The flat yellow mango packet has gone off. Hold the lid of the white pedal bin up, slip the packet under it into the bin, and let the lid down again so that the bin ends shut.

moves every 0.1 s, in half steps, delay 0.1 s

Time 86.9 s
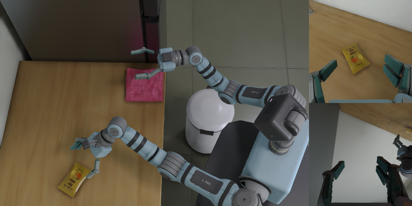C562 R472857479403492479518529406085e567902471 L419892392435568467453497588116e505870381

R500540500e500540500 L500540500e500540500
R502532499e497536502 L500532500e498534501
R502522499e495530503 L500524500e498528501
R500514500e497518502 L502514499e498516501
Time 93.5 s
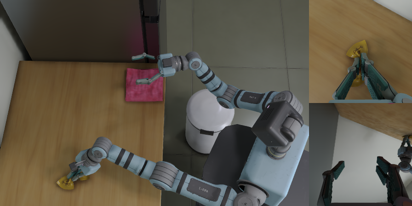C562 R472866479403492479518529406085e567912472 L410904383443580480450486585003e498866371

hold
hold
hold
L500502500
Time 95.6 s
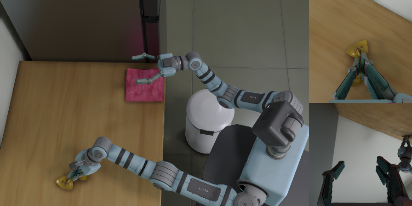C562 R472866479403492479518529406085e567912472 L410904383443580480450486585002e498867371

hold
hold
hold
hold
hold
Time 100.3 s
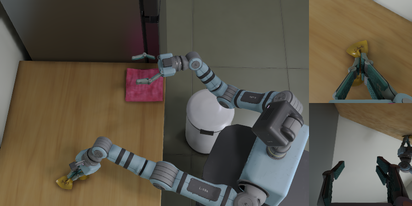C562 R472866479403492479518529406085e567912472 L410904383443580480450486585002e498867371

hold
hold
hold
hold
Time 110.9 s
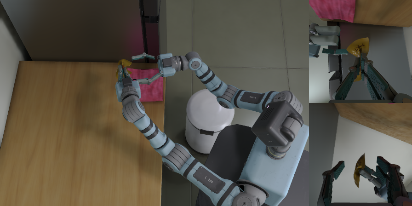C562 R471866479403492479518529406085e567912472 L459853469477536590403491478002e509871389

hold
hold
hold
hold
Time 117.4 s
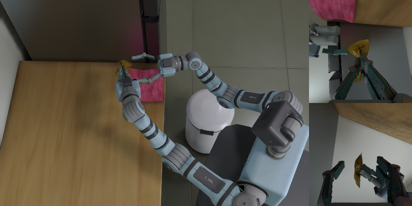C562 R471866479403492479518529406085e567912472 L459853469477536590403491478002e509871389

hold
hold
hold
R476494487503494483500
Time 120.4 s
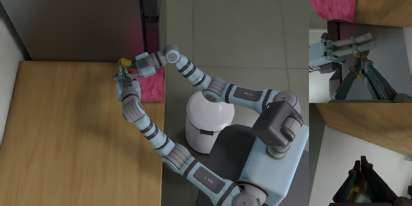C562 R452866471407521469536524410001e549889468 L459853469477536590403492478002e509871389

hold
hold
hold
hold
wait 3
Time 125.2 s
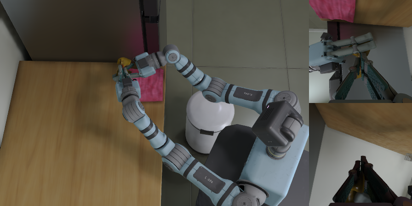C562 R452866471407521469536524410001e549889467 L459853469477536590403492478002e509871389

hold
hold
hold
hold
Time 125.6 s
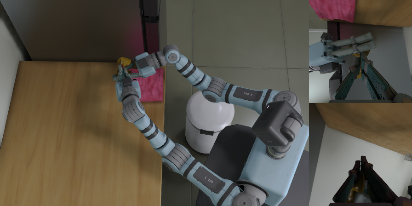C562 R452866471407521469536524410001e549889467 L459853469477536590403492478001e509871389

hold
hold
hold
hold
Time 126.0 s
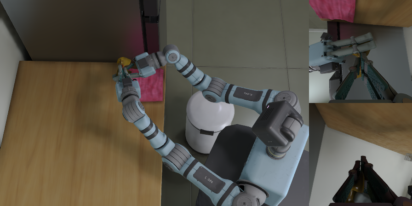C562 R452866471407521469536524410001e549889467 L459853469477536590403492478001e509871389

hold
hold
hold
hold
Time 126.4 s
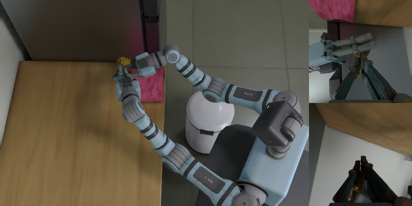C562 R452866471407521469536524410001e549889467 L459853469477536590403492478002e509871389

hold
hold
hold
hold
hold
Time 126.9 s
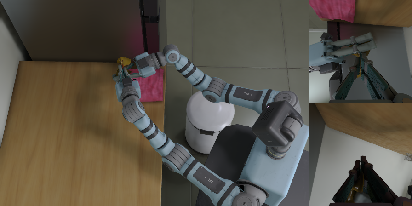C562 R452866471407521469536524410001e549889467 L459853469477536590403492478002e509871389

hold
hold
hold
hold
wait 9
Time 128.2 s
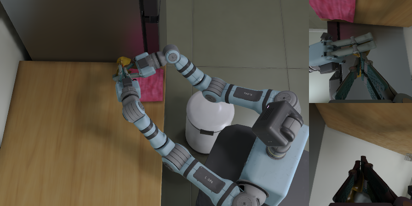C562 R452866471407521469536524410001e549889467 L459853469477536590403492478001e509871389

hold
hold
hold
hold
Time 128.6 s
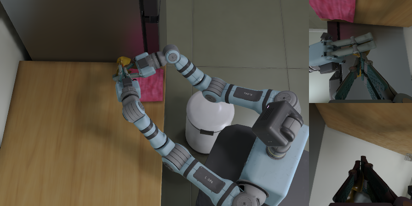C562 R452866471407521469536524410001e549889467 L459853469477536590403492478001e509871389

hold
hold
hold
hold
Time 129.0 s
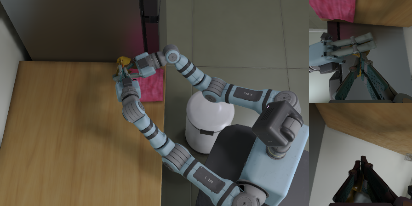C562 R452866471407521469536524410001e549889467 L459853469477536590403492478001e509871389

hold
hold
hold
hold
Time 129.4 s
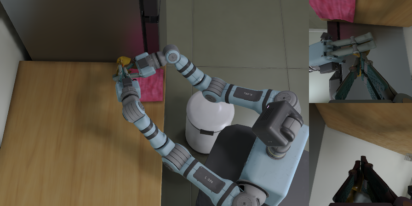C562 R452866471407521469536524410001e549889467 L459853469477536590403491478001e509871389

hold
hold
hold
hold
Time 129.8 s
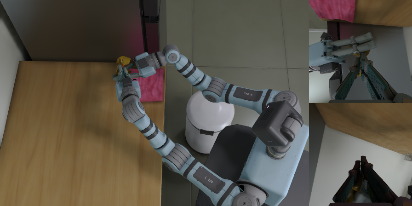C562 R452866471407521469536524410001e549889467 L459853469477536590403491478001e509871389

hold
hold
hold
hold
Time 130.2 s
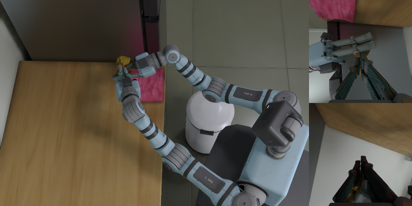C562 R452866471407521469536524410001e549889467 L459853469477536590403491478001e509871389

hold
hold
hold
hold
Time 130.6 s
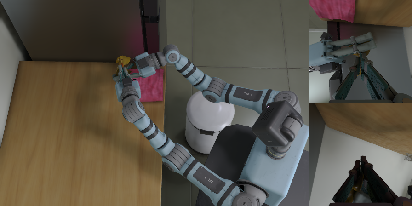C562 R452866471407521469536524410001e549889467 L459853469477536590403491478001e509871389

hold
hold
hold
hold
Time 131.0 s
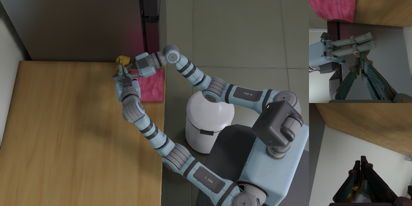C562 R452866471407521469536524410001e549889467 L459853469477536590403491478001e509871389

hold
hold
hold
hold
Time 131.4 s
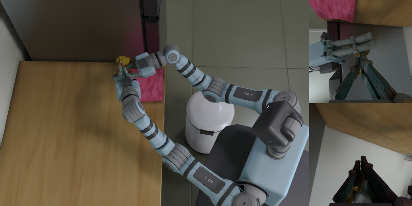C562 R452866471407521469536524410001e549889467 L459853469477536590403491478001e509871389

hold
hold
hold
hold
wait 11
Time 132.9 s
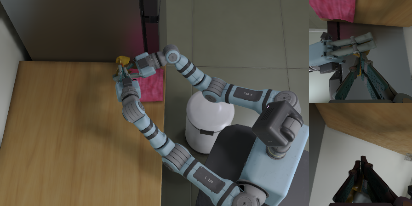C562 R452866471407521469536524410001e549889467 L459853469477536590403491478001e509871389

hold
hold
hold
hold
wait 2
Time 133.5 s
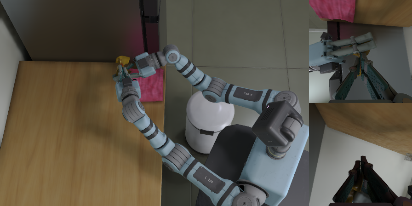C562 R452866471407521469536524410001e549889467 L459853469477536590403491478001e509871389

hold
hold
hold
hold
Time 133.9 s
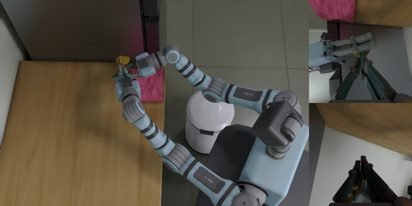C562 R452866471407521469536524410001e549889467 L459853469477536590403491478001e509871389

hold
hold
hold
hold
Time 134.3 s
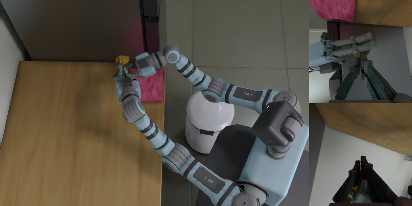C562 R452866471407521469536524410001e549889467 L459853469477536590403491478001e509871389

hold
hold
hold
hold
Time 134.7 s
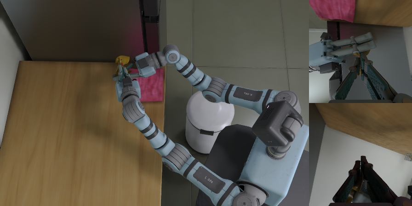C562 R452866471407521469536524410001e549889467 L459853469477536590403491478001e509871389

hold
hold
hold
hold
hold
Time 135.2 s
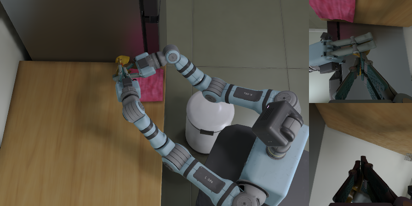C562 R452866471407521469536524410001e549889467 L459853469477536590403491478001e509871389

hold
hold
hold
hold
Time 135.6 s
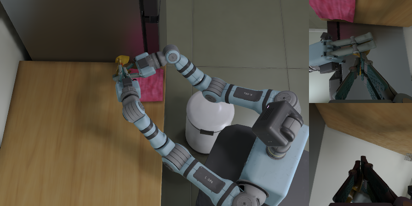C562 R452866471407521469536524410001e549889467 L459853469477536590403491478001e509871389

hold
hold
hold
hold
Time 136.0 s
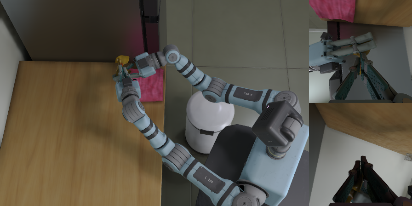C562 R452866471407521469536524410001e549889467 L459853469477536590403491478001e509871389

hold
hold
hold
hold
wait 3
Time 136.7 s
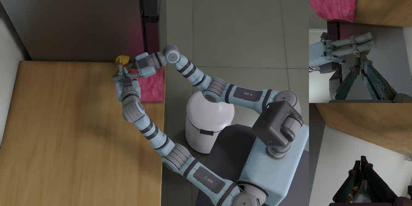C562 R452866471407521469536524410001e549889467 L459853469477536590403491478001e509871389

hold
hold
hold
hold
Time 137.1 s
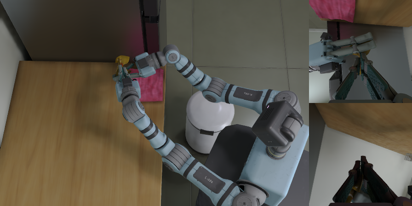C562 R452866471407521469536524410001e549889467 L459853469477536590403491478001e509871389

hold
hold
hold
hold
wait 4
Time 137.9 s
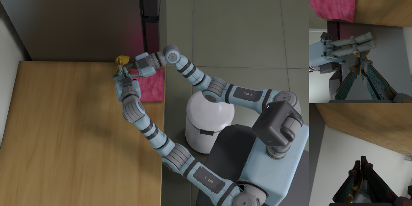C562 R452866471407521469536524410001e549889467 L459853469477536590403491478001e509871389

hold
hold
hold
hold
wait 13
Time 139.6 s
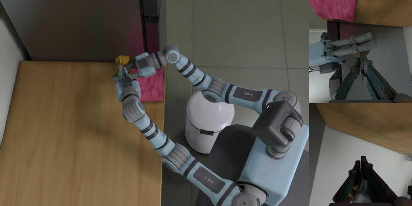C562 R452866471407521469536524410001e549889467 L459853469477536590403491478001e509871389

hold
hold
hold
hold
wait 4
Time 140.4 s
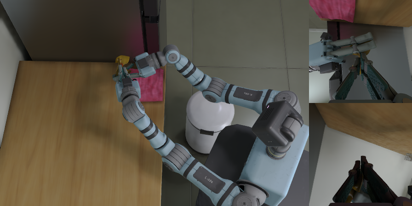C562 R452866471407521469536524410001e549889467 L459853469477536590403492478001e509871389

hold
hold
hold
hold
hold
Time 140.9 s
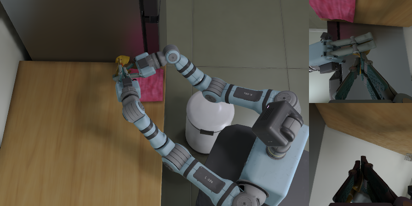C562 R452866471407521469536524410001e549889467 L459853469477536590403492478001e509871389

hold
hold
hold
hold
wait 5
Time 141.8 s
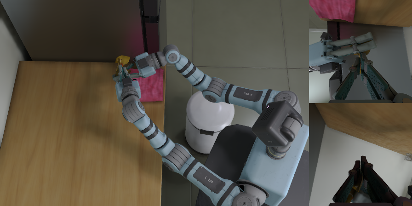C562 R452866471407521469536524410001e549889467 L459853469477536590403492478001e509871389

hold
hold
hold
hold
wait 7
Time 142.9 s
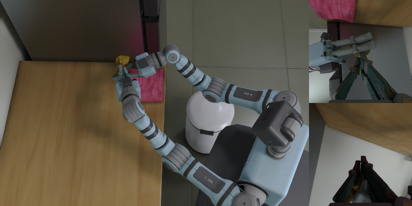C562 R452866471407521469536524410001e549889467 L459853469477536590403491478001e509871389

hold
hold
hold
hold
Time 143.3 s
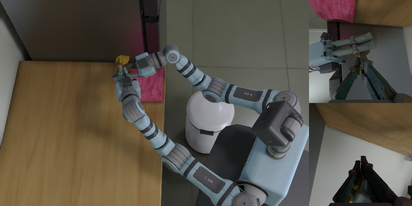C562 R452866471407521469536524410001e549889467 L459853469477536590403491478001e509871389

hold
hold
hold
hold
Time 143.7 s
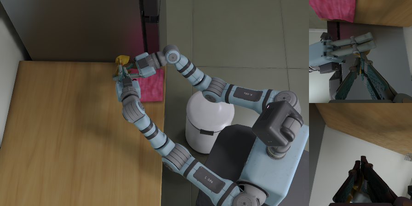C562 R452866471407521469536524410001e549889467 L459853469477536590403491478001e509871389

hold
hold
hold
hold
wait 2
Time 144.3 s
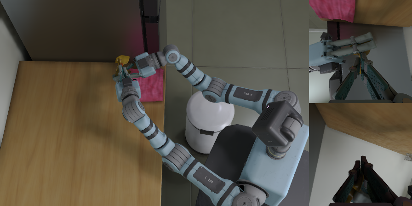C562 R452866471407521469536524410001e549889467 L459853469477536590403491478001e509871389

hold
hold
hold
hold
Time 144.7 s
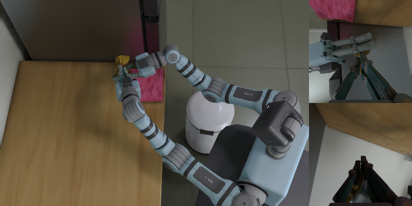C562 R452866471407521469536524410001e549889467 L459853469477536590403491478001e509871389

hold
hold
hold
hold
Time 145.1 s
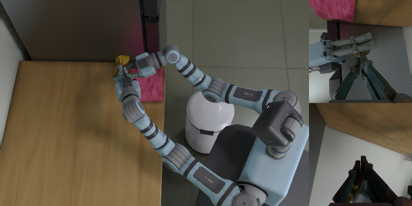C562 R452866471407521469536524410001e549889467 L459853469477536590403491478001e509871389

hold
hold
hold
hold
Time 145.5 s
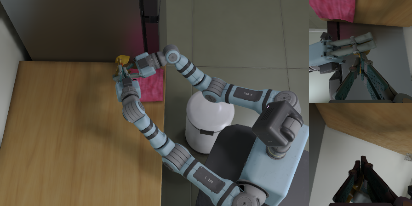C562 R452866471407521469536524410001e549889467 L459853469477536590403491478001e509871389

hold
hold
hold
hold
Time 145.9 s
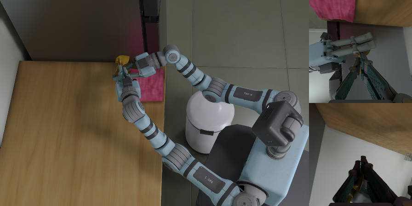C562 R452866471407521469536524410001e549889467 L459853469477536590403491478001e509871389

hold
hold
hold
hold
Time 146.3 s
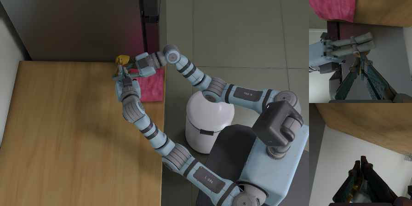C562 R452866471407521469536524410001e549889467 L459853469477536590403491478001e509871389

hold
hold
hold
hold
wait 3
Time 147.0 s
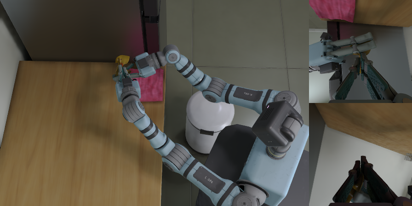C562 R452866471407521469536524410001e549889467 L459853469477536590403491478001e509871389

hold
hold
hold
hold
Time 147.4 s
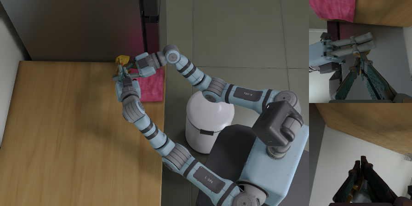C562 R452866471407521469536524410001e549889467 L459853469477536590403491478001e509871389

hold
hold
hold
hold
hold
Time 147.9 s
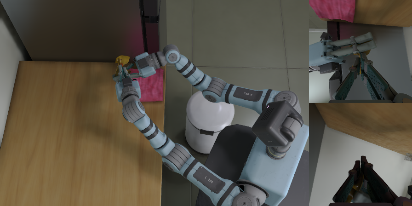C562 R452866471407521469536524410001e549889467 L459853469477536590403491478001e509871389

hold
hold
hold
hold
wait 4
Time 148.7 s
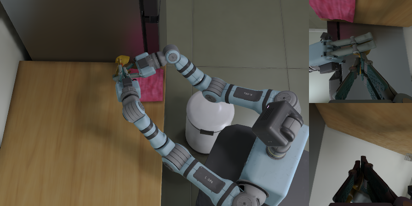C562 R452866471407521469536524410001e549889467 L459853469477536590403491478001e509871389

hold
hold
hold
hold
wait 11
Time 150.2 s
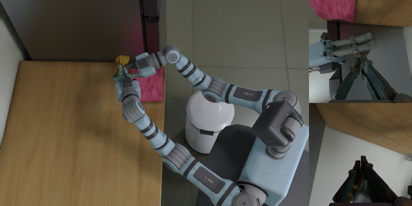C562 R452866471407521469536524410001e549889467 L459853469477536590403491478001e509871389

hold
hold
hold
hold
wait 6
